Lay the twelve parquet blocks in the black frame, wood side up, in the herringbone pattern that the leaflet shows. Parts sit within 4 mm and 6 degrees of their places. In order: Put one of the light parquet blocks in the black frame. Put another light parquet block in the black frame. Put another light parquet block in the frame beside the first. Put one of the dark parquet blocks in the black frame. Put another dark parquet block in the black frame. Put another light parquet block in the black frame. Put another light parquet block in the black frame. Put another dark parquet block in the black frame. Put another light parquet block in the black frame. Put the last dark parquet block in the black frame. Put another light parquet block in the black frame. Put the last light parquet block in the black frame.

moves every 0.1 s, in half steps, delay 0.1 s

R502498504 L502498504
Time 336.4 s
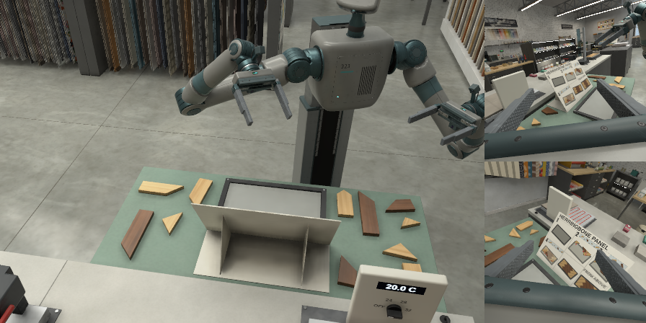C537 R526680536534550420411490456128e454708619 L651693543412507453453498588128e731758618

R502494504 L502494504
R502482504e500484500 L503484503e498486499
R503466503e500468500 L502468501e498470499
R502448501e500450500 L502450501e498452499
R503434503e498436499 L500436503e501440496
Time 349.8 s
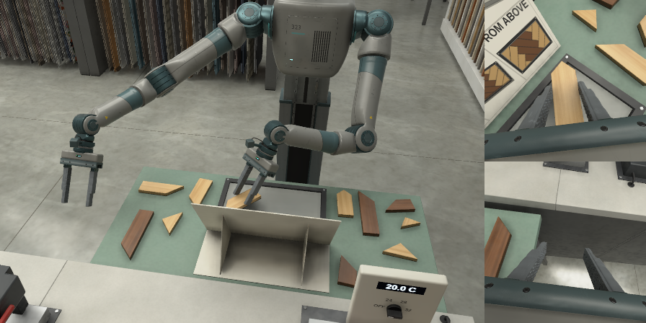C537 R366751516488579440402500519076e427691625 L501763536455583467441500581053e611726581

L485514503
hold
hold
hold
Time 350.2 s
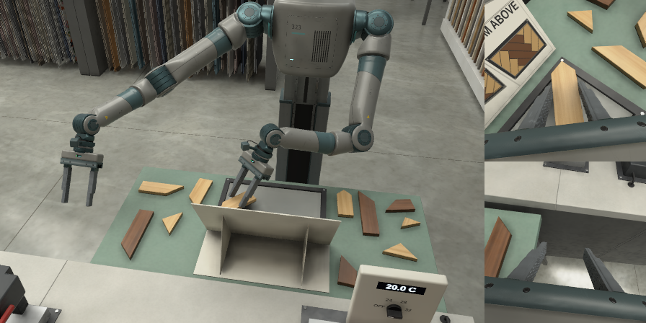C537 R366751516488579440402500519076e426691625 L498765536455583467442500581053e610726581

hold
L503508500
L503518500
L503528500
L502530501
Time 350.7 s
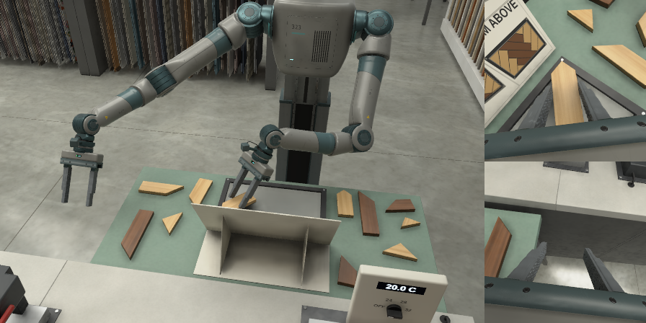C537 R366751516488579439402500519076e426691625 L498767536455583467442500581053e610727582

L502524501
L500514500
hold
L500500500
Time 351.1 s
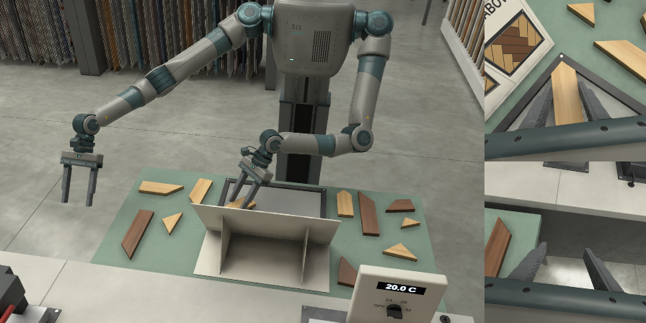C537 R366751516488579440402500519076e426691625 L498771535455583467442500581053e610728583

hold
hold
L502500501501500498510
L502500501501500498508
hold
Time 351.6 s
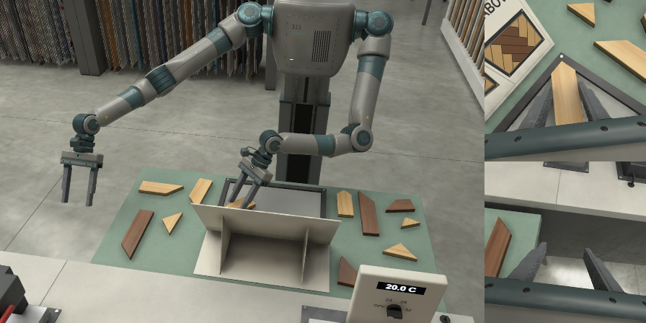C537 R366751516488579439402500519076e427691624 L498771535455583467442500581063e609727583

hold
L504494501
L508478499500496500500
L518462497499492502500
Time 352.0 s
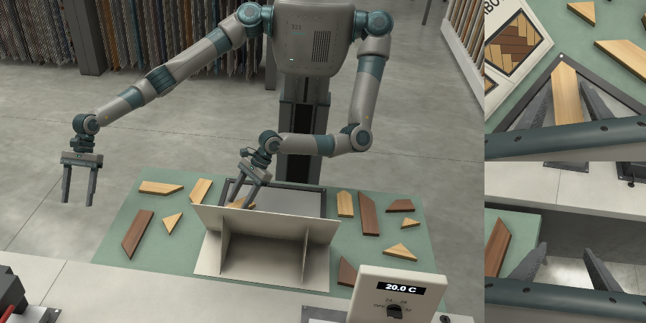C537 R366751516488579439402500519076e427691625 L498771535455583468442500581061e609727582

L540450486499482502500e523482472
L566450476500470500500e538478466
L590456465500460500500e554470456
L604464461501452498515e561464454
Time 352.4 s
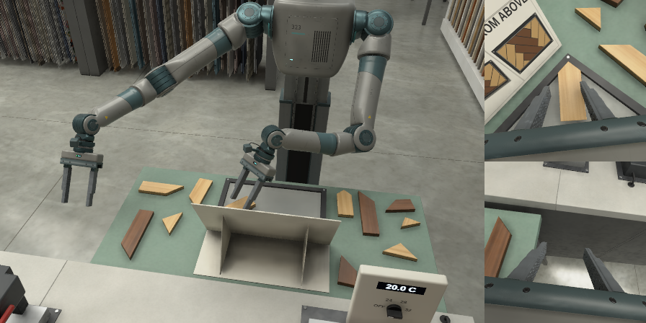C537 R366751516488579439402500519076e426691625 L504764533458583463434500575061e615725578

L614474458501450498500e567456449
L618478456501448498500e567452449
L620484456500446500500e564456456
L620486456500446500500e560458461
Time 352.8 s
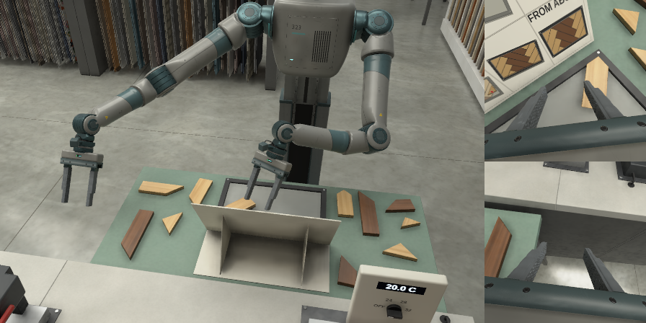C537 R366751516488579439402500519076e426691625 L521760526470583453416500555076e626718571

L619488458500446500500e556454463
L621490459503446500500e554446462
L621490459503446500500e551438459
L621492459501446498500e551434459
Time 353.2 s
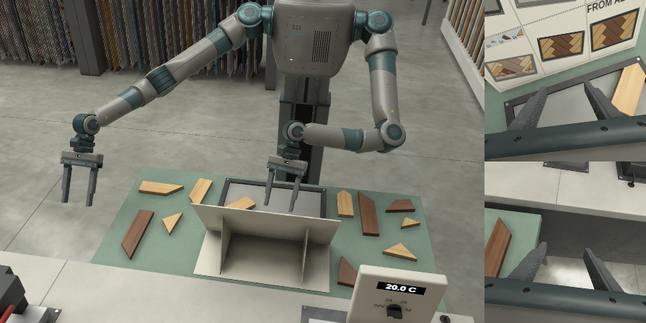C537 R366751516488579439402500519076e426691625 L539759519484583447404500528076e635711565

L621494459501446498500e546440465
L621494462501446498500e545444470
L621494462500446500500e543444473
L621494462500446500500e543442473
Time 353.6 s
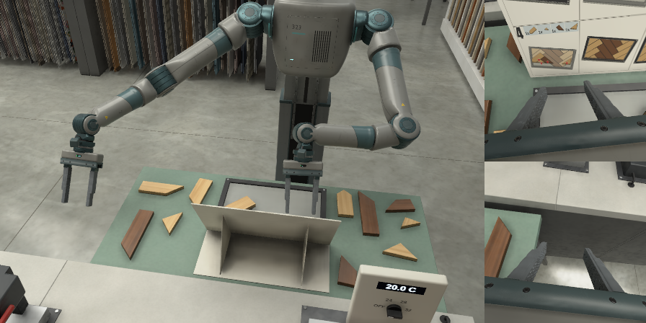C537 R366751516488579439402500519076e427691624 L558758513500584445400500500076e643702560

L621494462500446500500e539446477
L620494463503446500500e536448481
L621496464503446500500e536460488
L620496466503446500500e534460489
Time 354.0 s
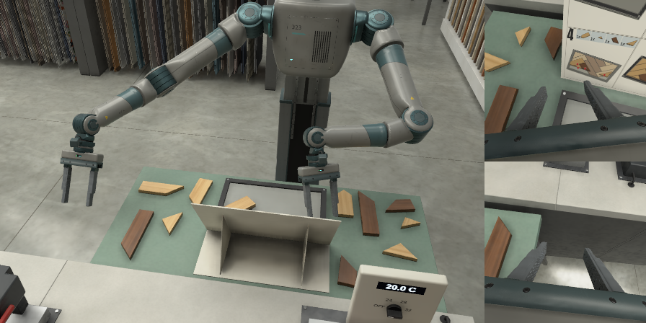C537 R366751516488579440402500519076e426691625 L576757507515584448404500471076e650694557

L620498466501446498500e533462491
L619496465500446500500e531470494
L619496465500446500500e528482500
L619498468500446500500e527492504
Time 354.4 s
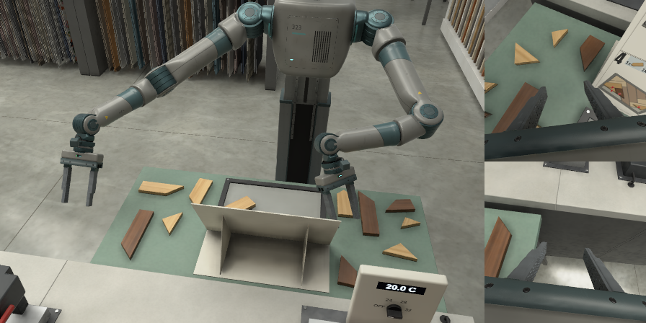C537 R366751516488579439402500519076e426691625 L594757501530584455416500445076e656689557

L619498468500446500500e526496506
L618502469500446500500e522498505
L618504469500446500500
L616506468500448500500
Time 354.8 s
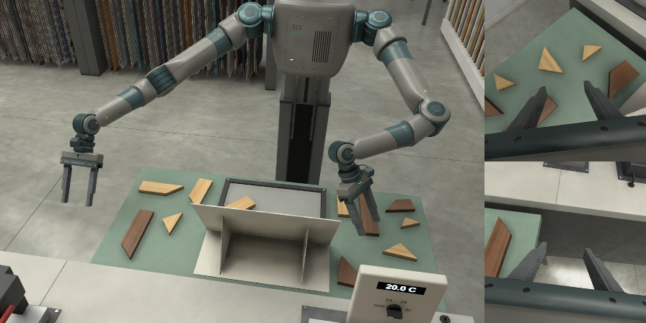C537 R366751516488579439402500519076e426691625 L615758495542584467439500421076e661688558

L609508470500450500500
L601512474500454500500
L584518478500460500500
L567524484499470502500
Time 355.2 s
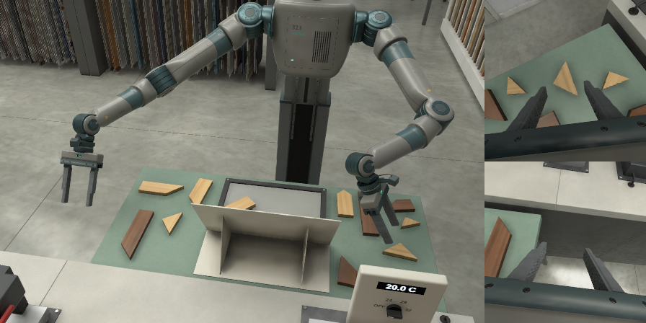C537 R366751516488579440402500519076e426691625 L629759491549585478458501409076e663689558

L546526491499480502500
L528526497
L514520499498494499500
hold
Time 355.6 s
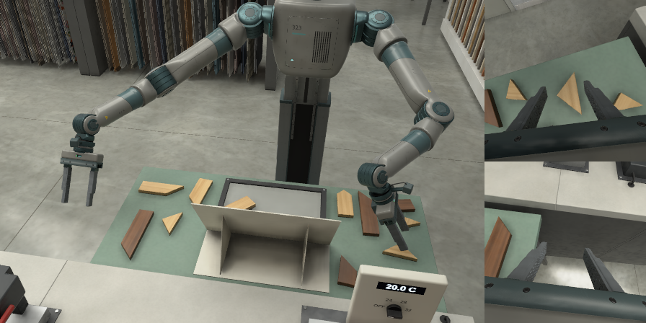C537 R366751516488579439402500519076e426691625 L636763489550585484469500405076e662690559

hold
L502498501500500500500
L503498503
hold
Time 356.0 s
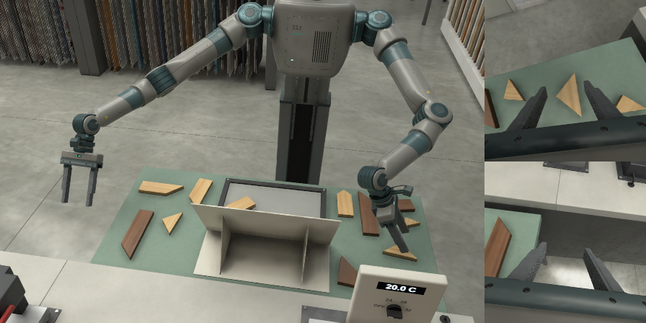C537 R366751516488579439402500519076e426691625 L636764489551585484470500405076e662690559

hold
hold
L503518500
L503536500
L503548500
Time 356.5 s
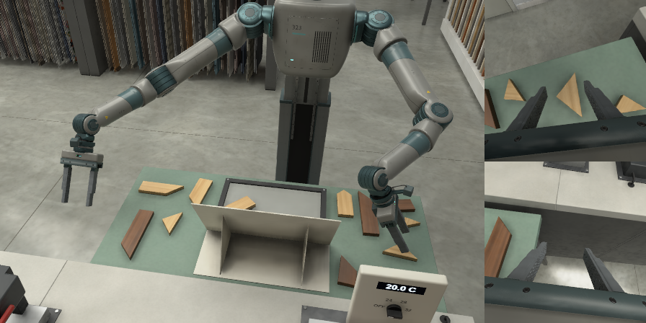C537 R366751516488579439402500519076e426691625 L636765489551585484470500405076e661691559

L502546501499502502500
L503536503
L502524504
hold
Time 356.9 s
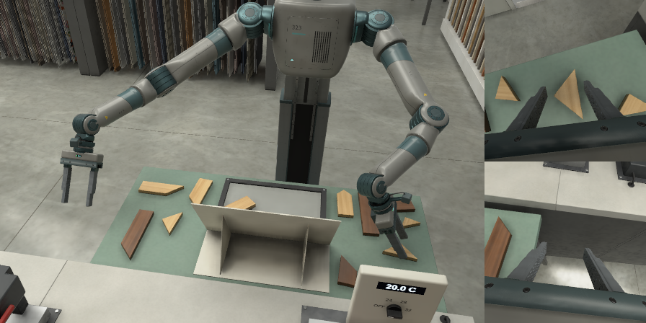C537 R366751516488579440402500519076e426691625 L636772489551585484469500405076e660694560

hold
L502500501
L502500501500500500473
hold
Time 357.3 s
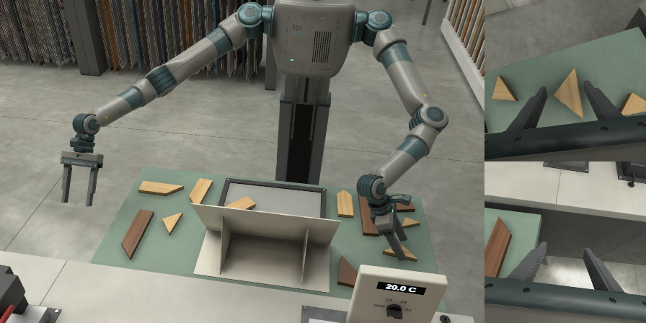C537 R366751516488579440402500519076e426691625 L636774489550585483469500405075e660695560

hold
hold
L502496501
L500480503500502500494
L495462503500506500500
